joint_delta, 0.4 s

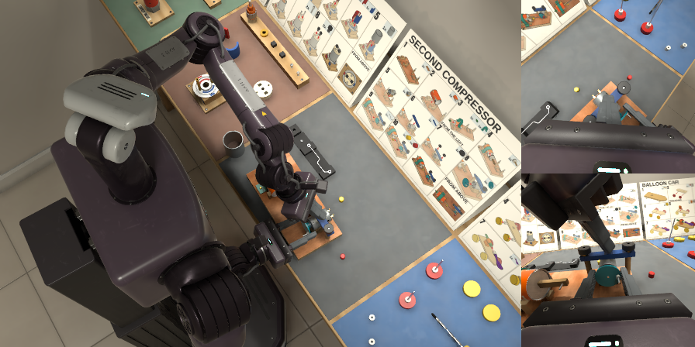R joints -16 19 -68 91 70 6 -162, 346 -59 51, 99 -1 -17, -1 -100 0, 44. L joints 64 27 -100 111 -41 -42 -79, 386 -61 93, 35 -40 -85, -76 -65 -1, 0. Torso joints 832. Base. Camera 99 -461 1516, 14 37 -92, 87 -49 -7

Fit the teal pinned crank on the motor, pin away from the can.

R496502498504503503499490 L491489489470504514488500 T499 B500500500
